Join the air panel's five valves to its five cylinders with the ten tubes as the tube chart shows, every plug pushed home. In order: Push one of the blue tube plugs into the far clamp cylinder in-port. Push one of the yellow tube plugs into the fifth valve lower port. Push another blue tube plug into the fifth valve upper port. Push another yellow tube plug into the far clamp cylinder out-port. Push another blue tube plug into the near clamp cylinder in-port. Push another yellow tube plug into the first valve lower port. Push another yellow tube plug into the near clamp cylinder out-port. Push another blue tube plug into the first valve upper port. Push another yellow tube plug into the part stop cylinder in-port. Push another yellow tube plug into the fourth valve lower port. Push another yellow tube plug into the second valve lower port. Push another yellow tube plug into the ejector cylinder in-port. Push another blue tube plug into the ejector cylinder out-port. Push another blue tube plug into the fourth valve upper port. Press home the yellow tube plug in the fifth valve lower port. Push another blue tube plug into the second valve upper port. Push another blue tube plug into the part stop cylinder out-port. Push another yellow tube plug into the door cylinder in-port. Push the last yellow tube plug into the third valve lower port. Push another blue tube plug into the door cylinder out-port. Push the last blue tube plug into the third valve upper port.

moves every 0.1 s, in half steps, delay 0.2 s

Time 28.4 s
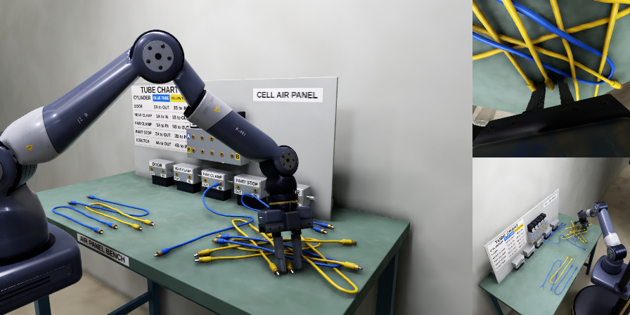C511 R529597420510595469595500530028e461486425

R498498502
R496498504
R496498504
hold
hold
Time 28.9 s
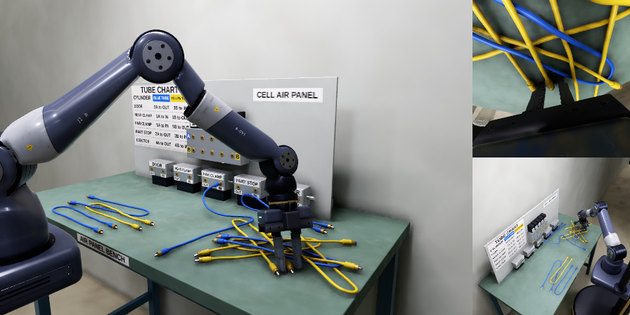C511 R529597421510595469595500530028e461486425

hold
R498498498500502500472
hold
R500498500500500500500
hold
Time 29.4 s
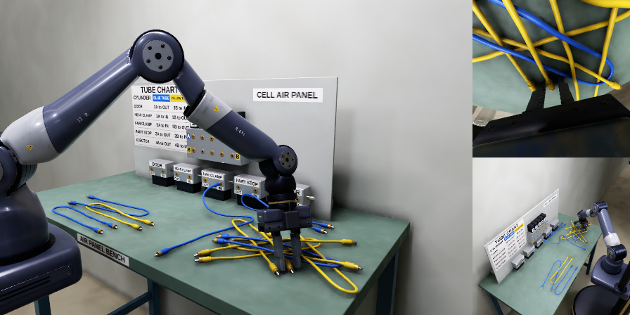C511 R529597421509595469596500529028e461486425

hold
hold
hold
hold
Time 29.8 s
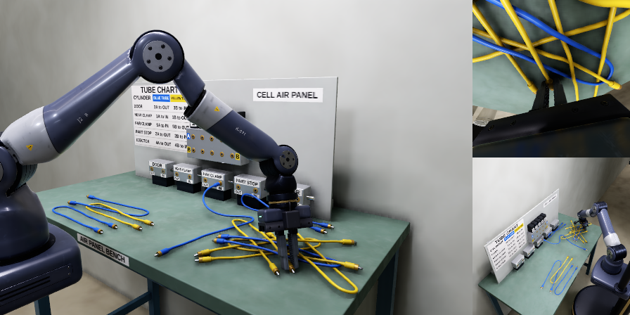C511 R529597421509595469596500529012e461486425

R498488498
R496474500
R494458505500496500500
R493444513500488500500
R487442528498478498500
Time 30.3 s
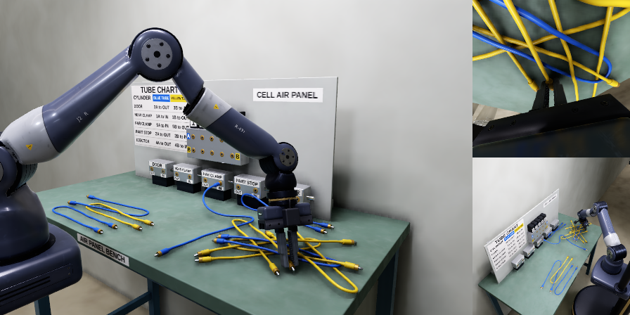C511 R529595421509595469596500529012e460485425

R480446542496466498500
R474454557494454497500
R471462567494448497500
R470468572495444494500
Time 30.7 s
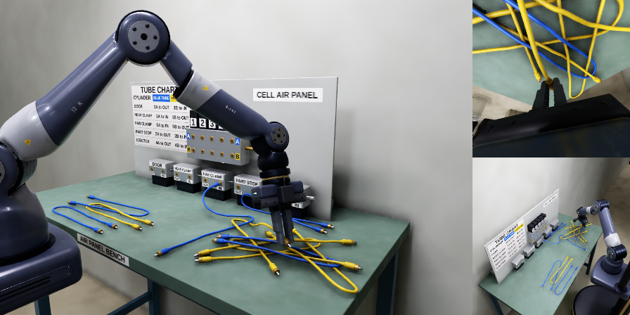C511 R527583427515594470589500545012e453476427

R470470572495442494500
R466468576495440494500
R466468576497442494500
R468468576499442494500
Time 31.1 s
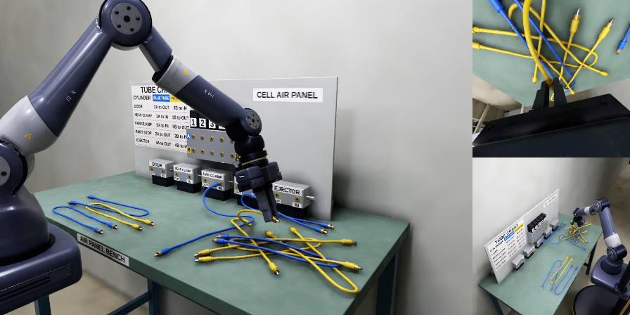C511 R520576442531592475564500577012e442468432

R468468576499442494500
R466468578499442492500
R466470578499442492500
R464470578501442492500
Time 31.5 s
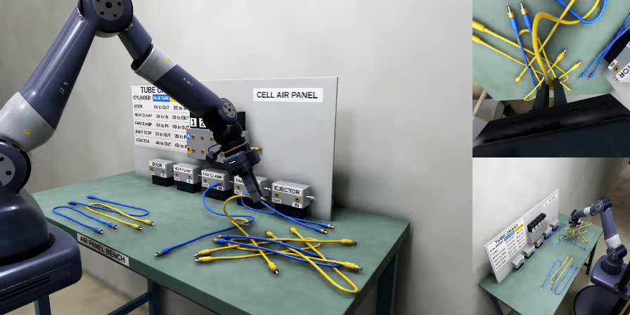C511 R513569459543589489524500597012e432461435

R464468578501442494500
R464468576503442494500
R462468580503440494500
R462468579505442493500
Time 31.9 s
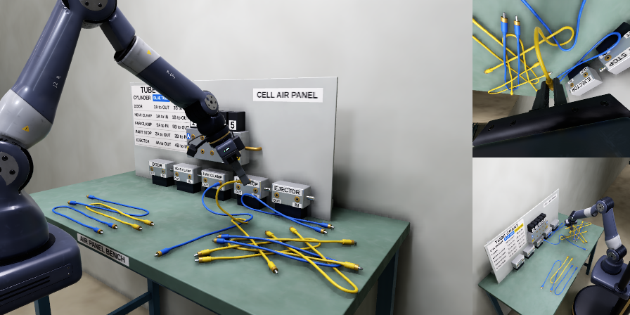C511 R506562477549586509481501598012e424457435

R460468579506444495500
R458466581506448495500
R457466585504454496500
R457470589504466498500
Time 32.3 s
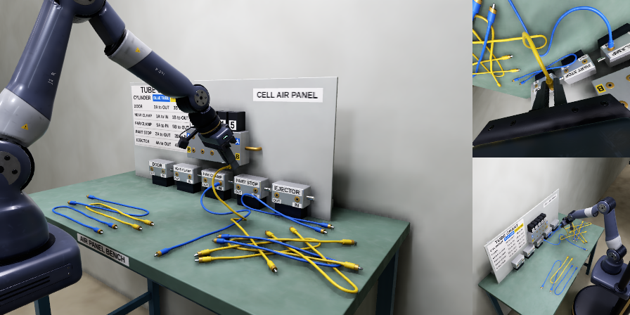C511 R498556494545584532441500581012e419454434

R465478582502480500500
R478496573502490500500
R492514555502496500500
R504530540
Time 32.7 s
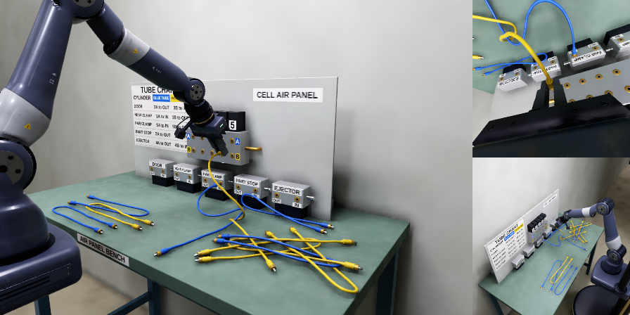C511 R489549513537582544423500563012e417455438

R513534527
R512528515
R507516507
R502506502
